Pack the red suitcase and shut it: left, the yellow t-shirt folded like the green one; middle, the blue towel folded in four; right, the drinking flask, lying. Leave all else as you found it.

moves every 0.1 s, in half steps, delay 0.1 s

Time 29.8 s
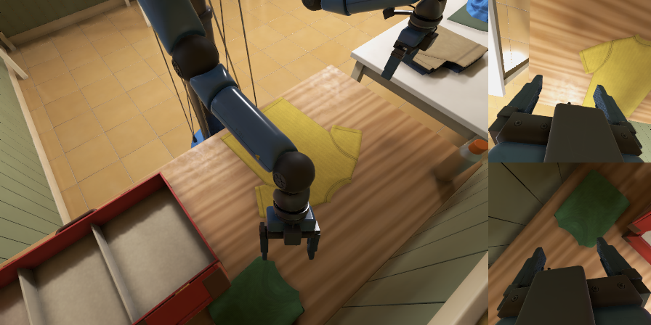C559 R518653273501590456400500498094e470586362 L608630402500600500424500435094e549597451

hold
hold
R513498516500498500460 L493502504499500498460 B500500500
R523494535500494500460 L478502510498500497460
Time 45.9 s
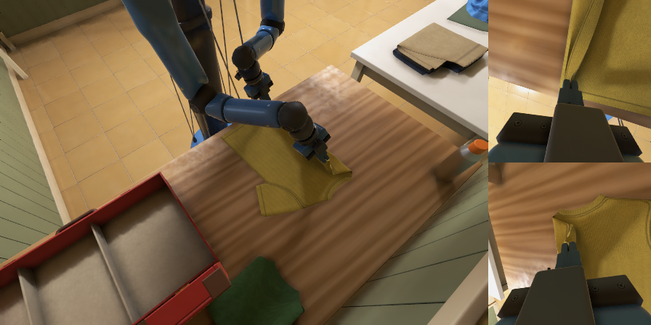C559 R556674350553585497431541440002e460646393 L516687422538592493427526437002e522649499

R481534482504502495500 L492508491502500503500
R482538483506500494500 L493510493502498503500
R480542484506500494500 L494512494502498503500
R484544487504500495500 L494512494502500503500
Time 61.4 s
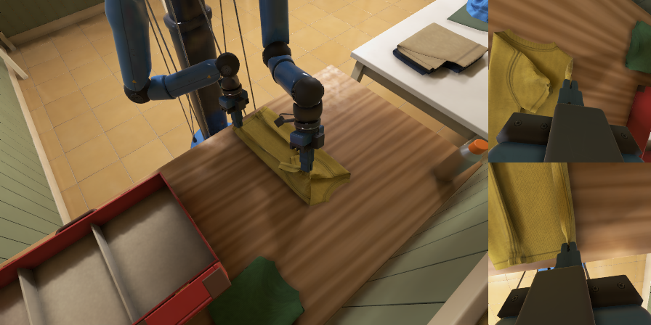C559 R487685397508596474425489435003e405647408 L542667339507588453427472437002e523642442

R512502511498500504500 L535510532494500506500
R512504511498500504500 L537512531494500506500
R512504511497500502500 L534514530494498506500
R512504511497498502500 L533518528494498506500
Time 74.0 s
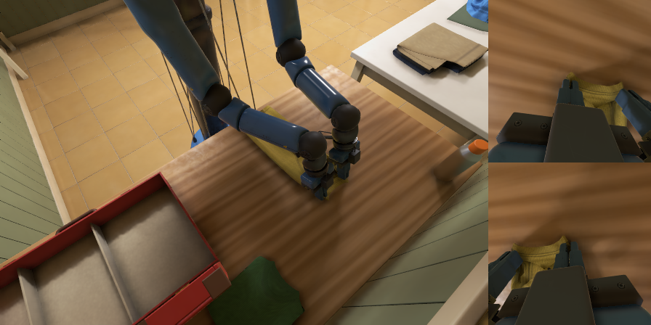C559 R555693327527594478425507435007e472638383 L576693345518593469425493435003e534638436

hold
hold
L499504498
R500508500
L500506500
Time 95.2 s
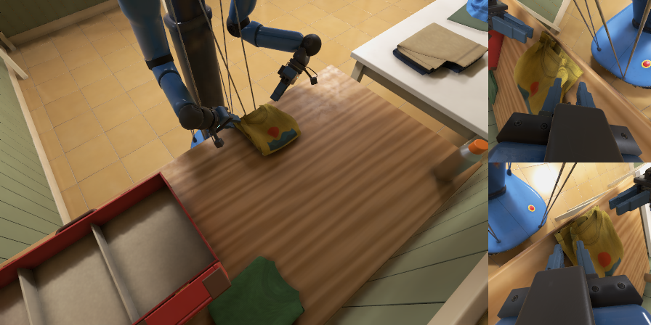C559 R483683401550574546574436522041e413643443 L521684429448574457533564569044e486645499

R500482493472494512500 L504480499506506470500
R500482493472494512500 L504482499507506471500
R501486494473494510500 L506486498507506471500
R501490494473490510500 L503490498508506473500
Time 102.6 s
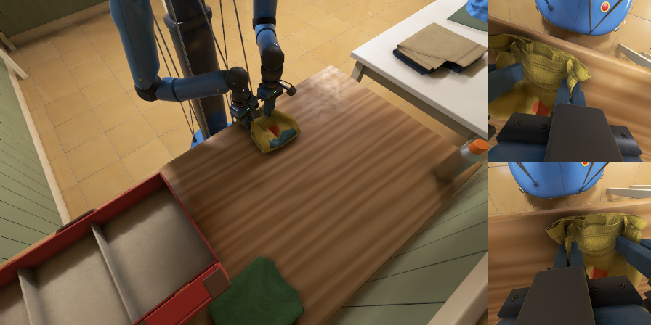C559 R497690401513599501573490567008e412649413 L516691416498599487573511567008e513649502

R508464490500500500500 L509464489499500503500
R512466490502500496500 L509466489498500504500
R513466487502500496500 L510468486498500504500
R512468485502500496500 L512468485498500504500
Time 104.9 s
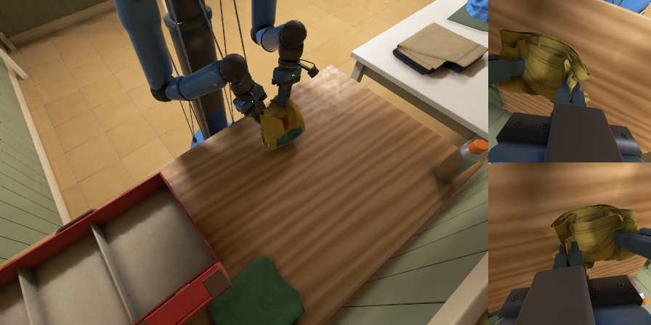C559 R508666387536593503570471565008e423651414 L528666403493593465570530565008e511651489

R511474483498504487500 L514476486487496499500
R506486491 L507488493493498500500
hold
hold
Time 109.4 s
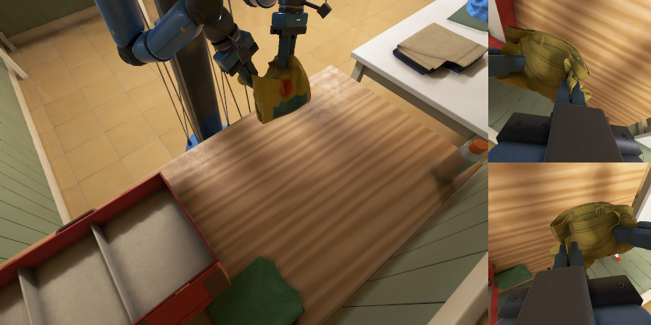C559 R501619377543590500570467564008e416608408 L522619393493590457569535563008e503608483

B499461498
B499458498
B499454498
B499451497
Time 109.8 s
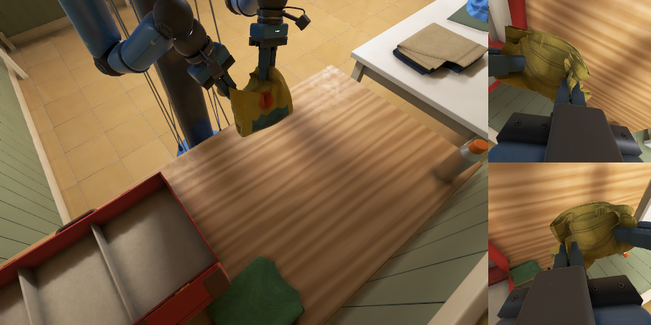C559 R486619365543590500570467563008e402608397 L507619381493590457569535563008e490608471

B499448497
B499446497
B498445497
B498444497
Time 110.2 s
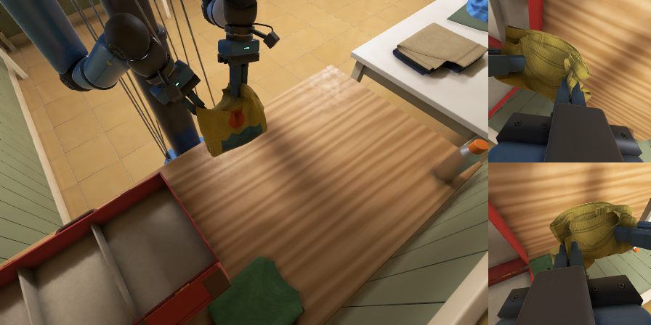C559 R467619350543590500570467563008e384608383 L488619366492590458570535562008e472608456

B498443497
B499443497
B499444497
B499445497
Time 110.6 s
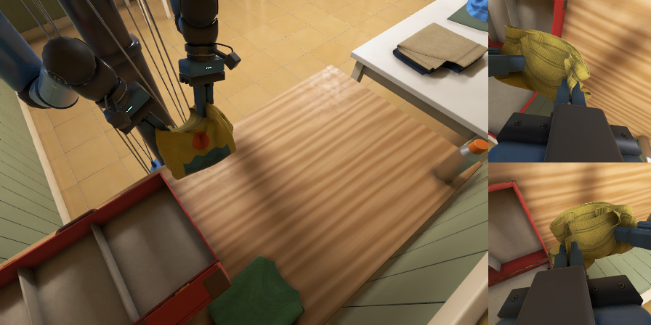C559 R446619334543590499571467562008e363608367 L467619349492590458570535562008e453608440

B499446497
B499447497
B498450498
B498453498
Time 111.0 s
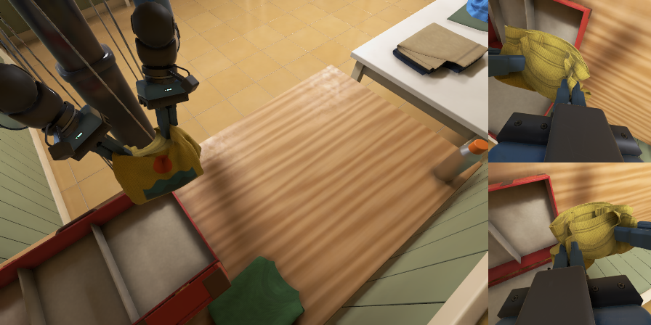C559 R426619318543590499572466561008e344608353 L448619334492590458571535561008e434608424

B499457497
B499460497
L504500502 B499464498
B499468499
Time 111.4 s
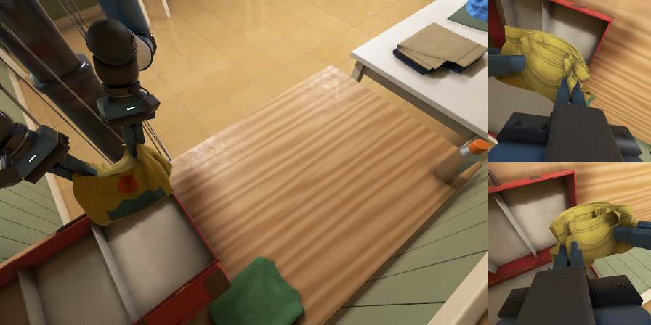C559 R409619305543590499572466561008e324608339 L430619321491590458571535561008e415608410

B500473499
B500478499
B500483499
B499488499
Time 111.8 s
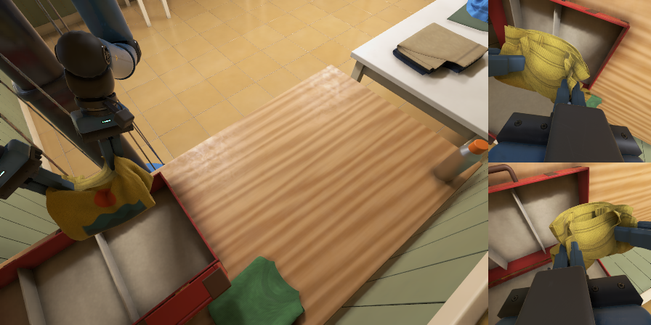C559 R401619299543590499572466560008e317608334 L422619314491590458572535560008e408608405

B500493499
hold
hold
hold
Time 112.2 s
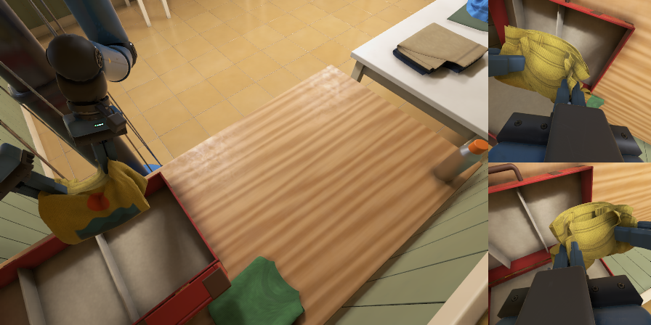C559 R399619298543590498572466560008e314608332 L420619313491590458572535560008e405608402

hold
hold
hold
hold
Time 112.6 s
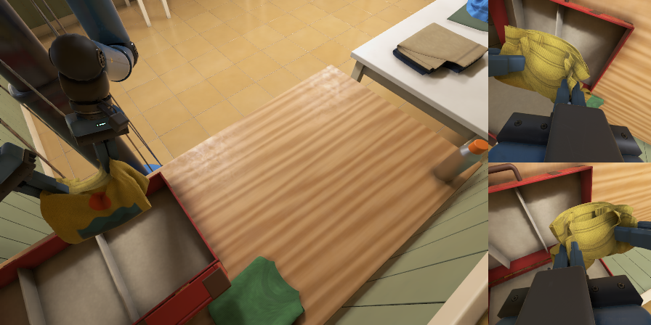C559 R399619298543590498572467560008e315608332 L421619313491590458572535560008e405608402

hold
hold
R503502501 L503502501
R505510497 L505510497
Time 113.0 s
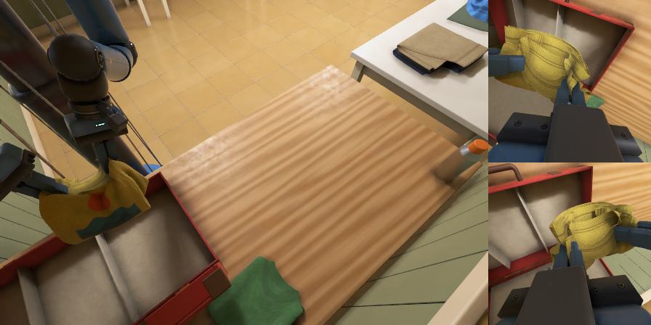C559 R399619298543590498572467560008e315608332 L421619313491590458572535560008e405608402

R508520490498500501500 L509520492502500499500
R515532483497500502500 L514534486
R520542480497500502500 L518542481502498496500
R520548480497500502500 L519548482
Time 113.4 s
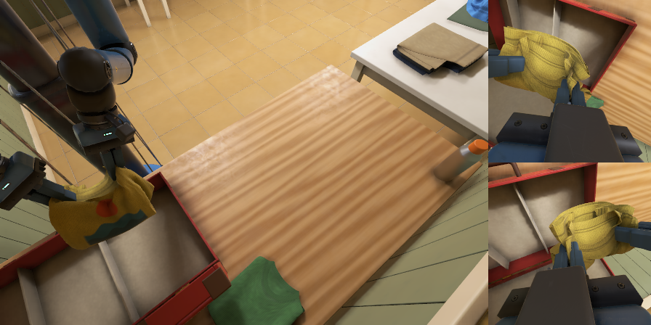C559 R402625295542591497573468561008e315608331 L423625311492591459572534561008e405608402

R518550481497500502500 L518548483502500496500
R515550483497500502500 L516548485
R513548484498500504500 L514548486503498498500
R513548487 L514550488503498498500
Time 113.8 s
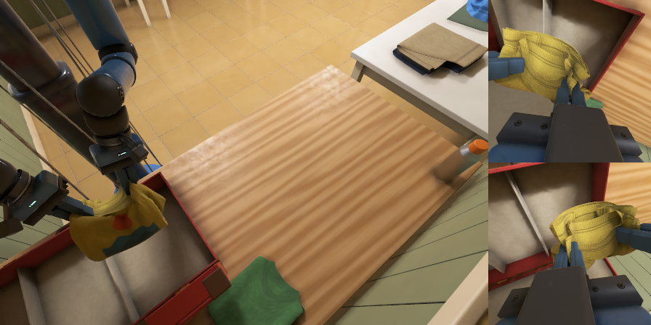C559 R406636291540592495573472562008e316608331 L427636307494592461572531562008e405608401

R513550487497498502500 L511550488502500496500
R511552488497498502500 L509552489502500496500
R509552489498500504500 L509552492503498498500
R508552490499500506500 L509552492505498497500
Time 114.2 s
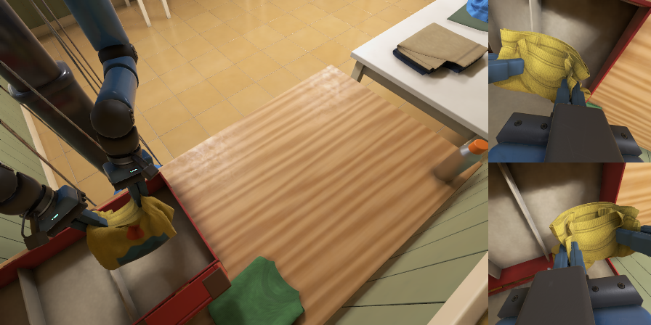C559 R408648288537593495573474563008e318609330 L429648304496593463573528563008e406609400

R506552491499498506500 L508552490505500497500
R504554492499498506500 L506554491504500499500
R504554492497498507500 L504554495506498498500
R502554496497498507500 L502554499505498497500
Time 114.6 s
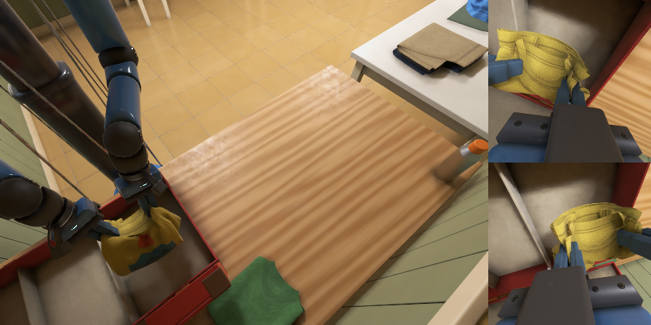C559 R410662286532594494573479565008e321609328 L431662302498595468573524565008e407609397

R498552501499498506500 L500552500506500498500
R493552507501500509500 L497552507509502499500
R489552512502500511500 L492552513510502501500
R488552515504498509500 L487552516510500501500
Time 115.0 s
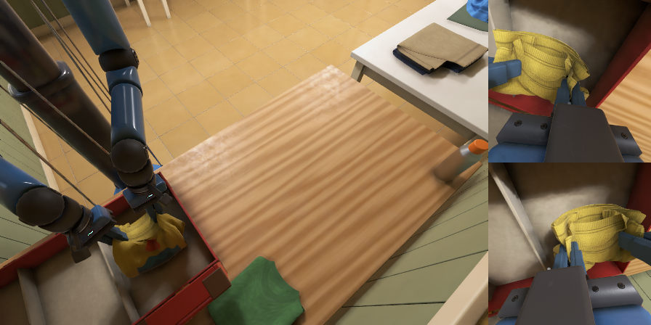C559 R409672287527596494574483565008e323609327 L430672303498596473573520565008e408609395

R488552515504498509500 L487552516510500501500
R488552518504498509500 L488552518510502501500
R486550519504498507500 L488550518509502503500
R487538513504500507500 L490538514507502503500
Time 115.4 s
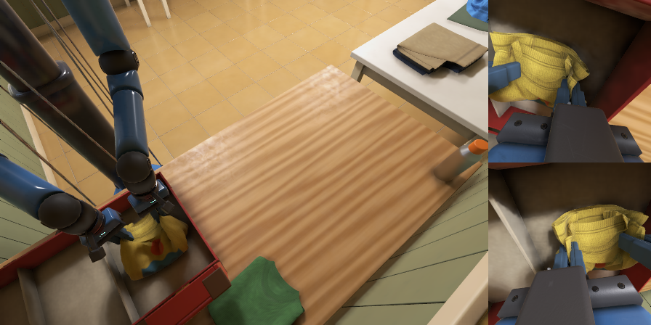C559 R407684290520598498574486566008e325609326 L428684306497598480574515566008e408609393

R491526508503500505500 L493526512506500501500
R496514505 L496514508503500501500
hold
hold
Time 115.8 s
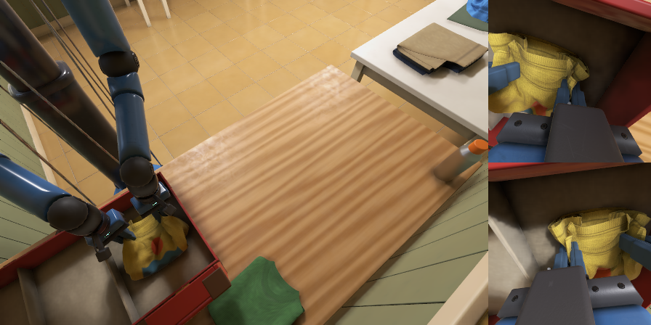C559 R405689292518598500574487566008e326609326 L426689308496598483574515566008e408609392

L500500500
hold
R498500501501500502517 L502500499500500500518
R496500498499500506500 L504500502503500498500
R494502494497500507500 L508502504507500496500
R491502494497500509500 L511502505508500494500
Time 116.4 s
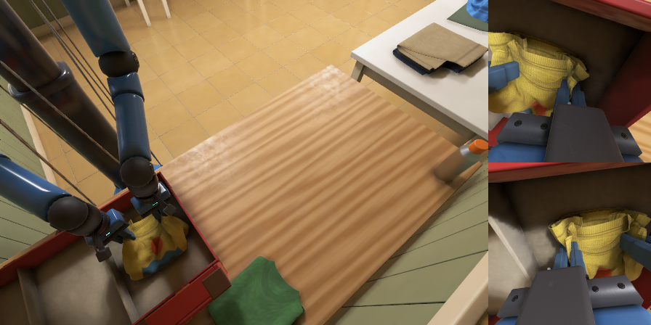C559 R405689292516599500574489566008e327609325 L427689309497599485574513566008e409609391

R491502494497500509500 L509502506508500494500
hold
hold
hold
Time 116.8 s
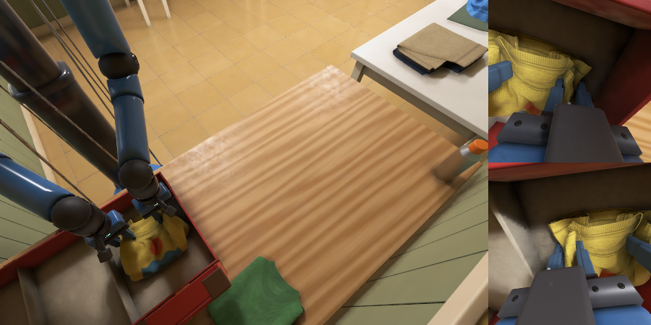C559 R403690291511599498575493566025e328609325 L428690309499599489574508566026e409609390

hold
hold
R503498501 L502500499
hold
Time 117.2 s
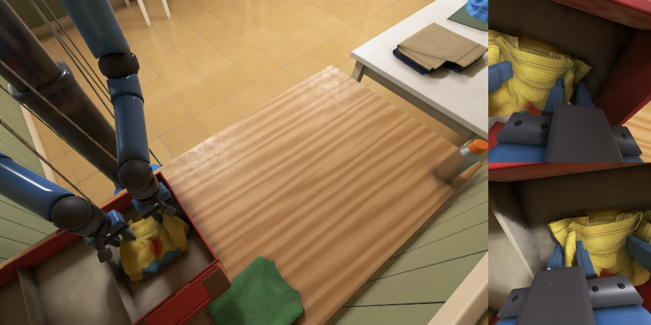C559 R404690291511599498575493566025e328609325 L428690309500599489574508566026e409609390

hold
hold
R486498490497500507500 L509496511505500497500
R475492480495500511500 L520488520510500493500
R482470483496500508500 L517468515
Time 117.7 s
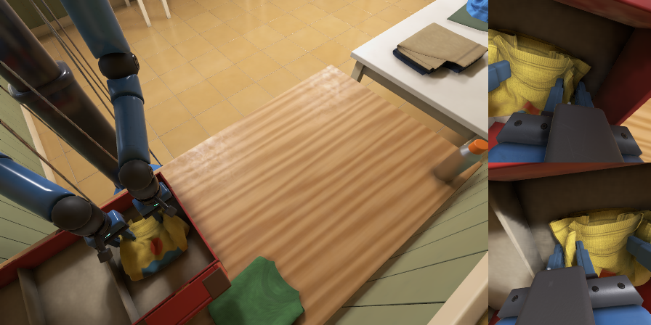C559 R403690290509600497575495566025e328609325 L429690310500600490574506567026e409609390

R492448491 L511448505
R499436496500500500500 L506436498499500498500
R501434497501500497500 L502434496497500499500
R504434495499500496500 L502436496496500501500
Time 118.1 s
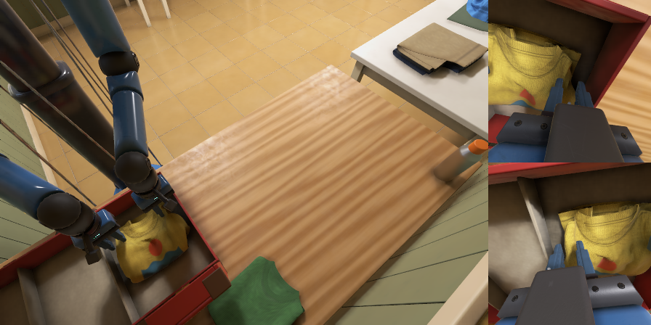C559 R400679288506600495575498566025e326609325 L432679312503600493574503567026e408609392

R508436494498500494500 L504436495496500501500
R509438492500502493500 L505436489494498502500
R509440489500506493500 L507440486491496501500
R515442483499508491500 L512442482489492502500
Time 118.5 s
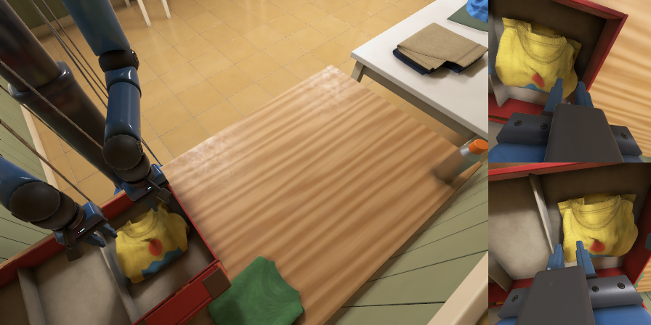C559 R402665286511599495575495566025e324609326 L433665310502599488574506567026e408609394

R521442477499508488500 L518442476489490502500
R525444472499508488500 L523444470489492502500
R525448469498508489500 L525448469489492502500
R522458471499508491500 L523458470491492501500
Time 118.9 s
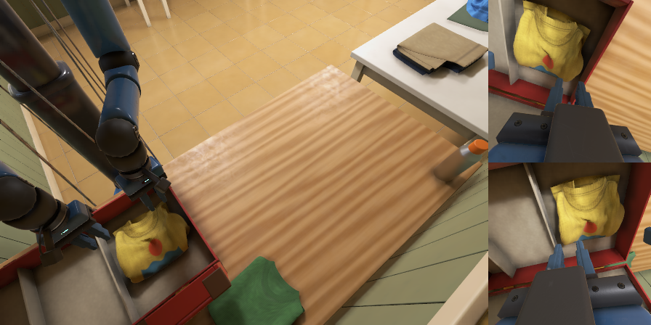C559 R406652281519598493578489561025e327609325 L436652305502598480570513571026e409609391

R516470477501506494500 L516470477494494502500
R507484488 L508484490
R503494498499500498500 L502496499
hold
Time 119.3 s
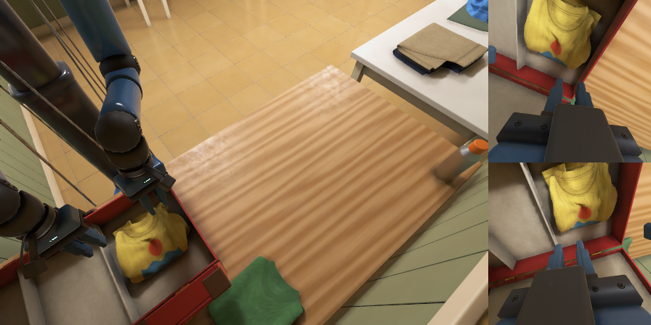C559 R409645276523597492580486558025e330608322 L440645300501597476566517573026e411609387

L498500501499500498500
L500500500
hold
hold
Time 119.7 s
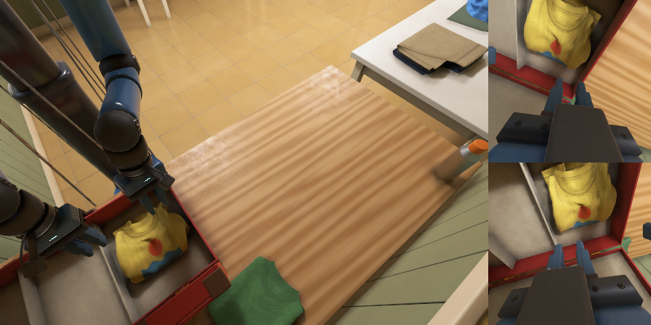C559 R409645277523597492580486558025e330608322 L440645301502597475566517573026e411609387

hold
R500500500501506502482 L500500500501494502482
R497500499503514501500 L499500503502488503500
R497502499506522501500 L499500503503482505500
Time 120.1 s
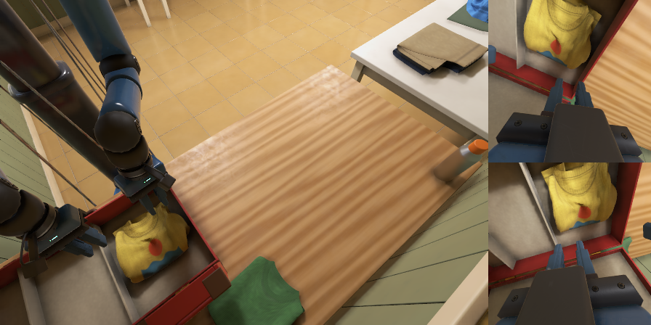C559 R409645277522597492582486555025e331608322 L440645300502597476564517575026e411609387

R499504498507526503500 L500502500503476505500
R500504500508528502500 L500504500503474505500
R500506500508528502500 L500506500504474507500
R499506498506528501500 L502508499504474507500
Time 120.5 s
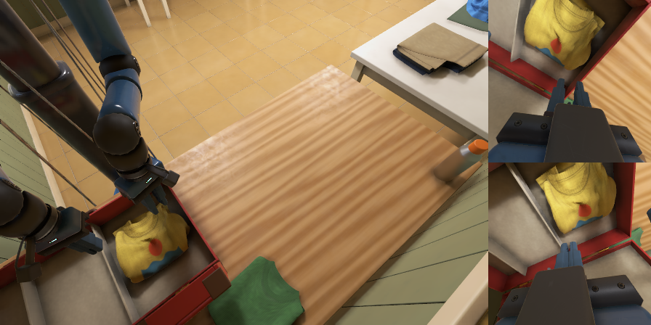C559 R409646276520598493591484539004e332608322 L440646301502598478551518584013e411608386

R500508500506528501500 L500508500504476507500
R500510500508528502500 L499510503504476507500
R500510500508528502500 L501510502503474505500
R500512500507528503500 L500512500503474505500
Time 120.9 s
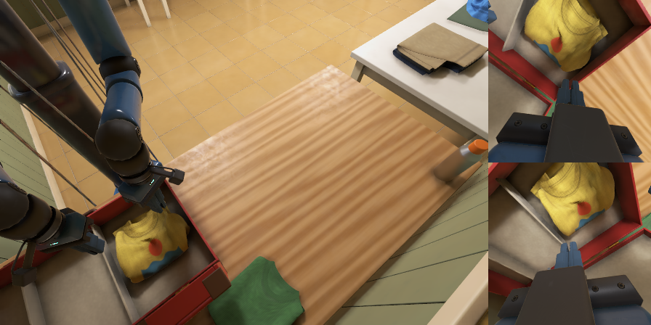C559 R409648276517598494597484518004e333608321 L440648301501598482532517593005e412608384

R498514501507528503500 L500514500504474507500
R498516501508528502500 L500514500504474507500
R500516500507528500500 L500514500503474505500
R500516500506528501500 L500516500502476506500
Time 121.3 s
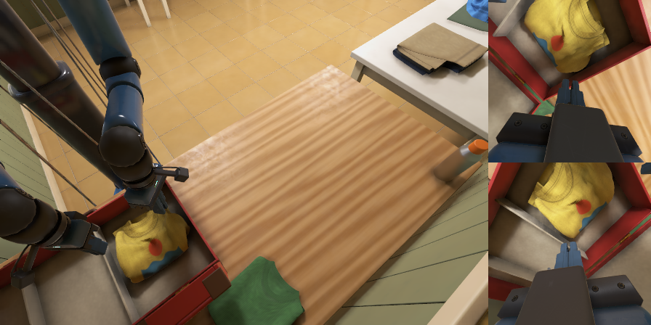C559 R409651276515599496599485495004e334608320 L441651301500599485512515598005e412608383

R500516500507530503500 L498518501503476508500
R500518500508528502500 L500518500504474507500
R500518500508528502500 L500518500503474505500
R500518500508528502500 L500518500503474505500
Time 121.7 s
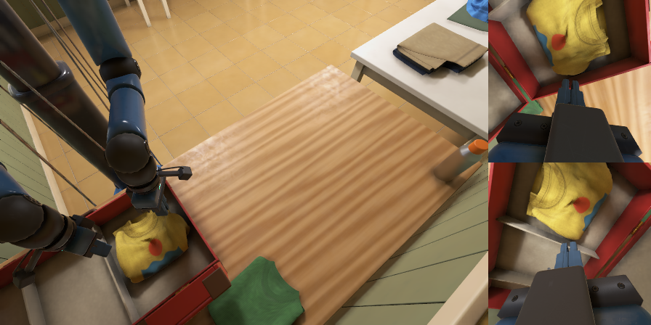C559 R409656276513599499595488470004e335608319 L441655301497599488489512599005e413608381

R501518502506528501500 L498520501504474507500
R501520502506528501500 L499520498504474507500
R500522500507528503500 L499522498503476505500
R501528502507528503500 L499526498505476504500
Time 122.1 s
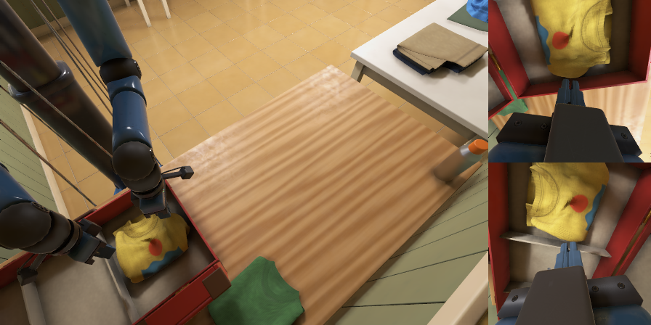C559 R409659276512599501587490452004e335608319 L440659301495599490471508595005e413608380

R502532503505528504500 L498532497505474504500
R503536505503528505500 L496538493504474502500
R505540504505528504500 L494542494507474503500
R505544504505528504500 L495544496507474503500
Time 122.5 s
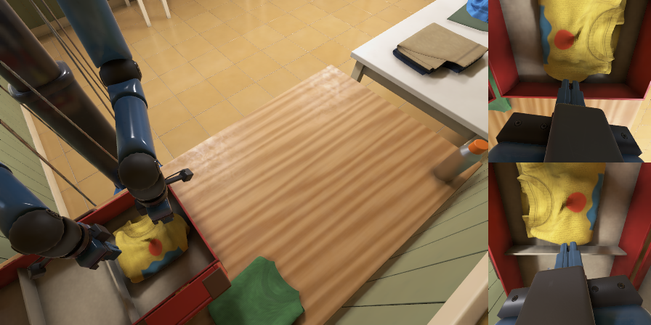C559 R410668277509600504573496431004e338607318 L440668300494600493451503587005e414607378

R503546505505526504500 L495544496504476502500
R502548503502516503500 L496548498501486502500
R501550502 L497552499
R501554502 L500554500500500500500
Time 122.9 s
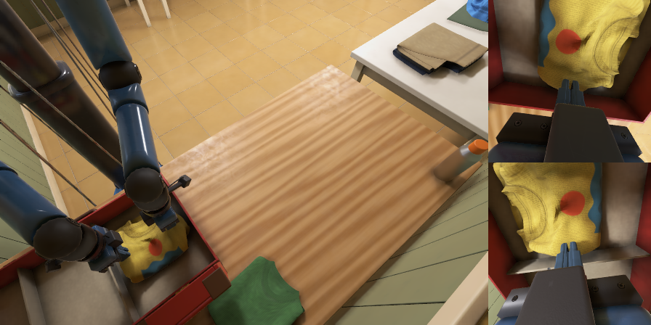C559 R411679278507600505561500421004e340607316 L439679299493600495439500579005e415607375

R501556502 L499556498
R501548502 L499546498
R500536500 L498534501
R500518500 L498518501
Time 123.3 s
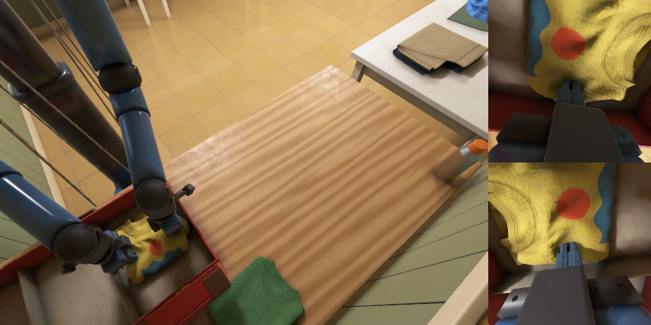C559 R411689278507600505561500421004e342606315 L439689299493600495439500579005e416606373

hold
L501506502
hold
R498512501
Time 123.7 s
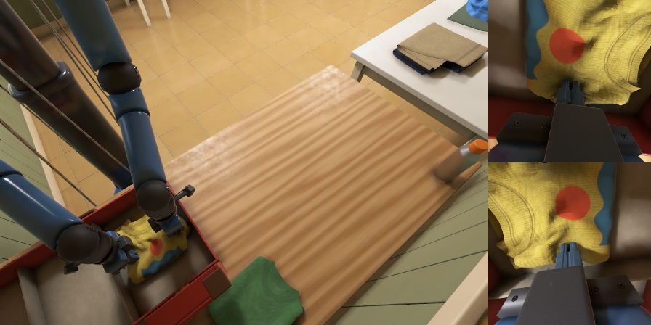C559 R411690278507600504561499421004e343606315 L438691299493600494439500579005e416606372

hold
R502500499500500500500 L502502499500500500500
hold
hold
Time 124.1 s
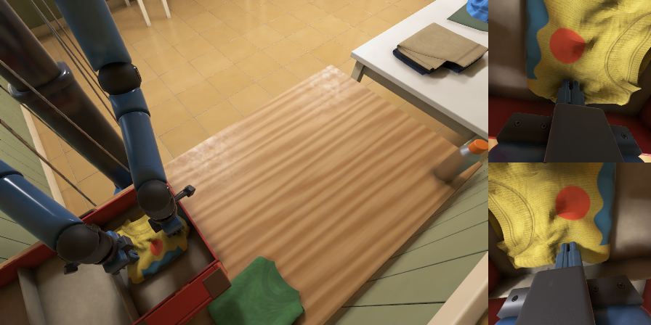C559 R411689278507600504561499421004e343606315 L438690299493600494439501579005e416606372

L502502499
hold
hold
R502500499 L502500499
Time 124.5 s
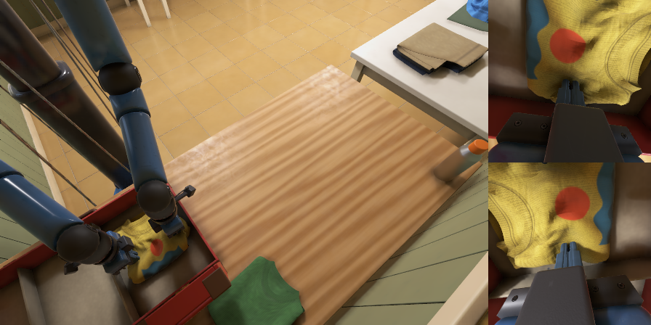C559 R412689278507600504561499421004e343606315 L439690298493600494439500579005e416606372

hold
hold
L500502500
hold
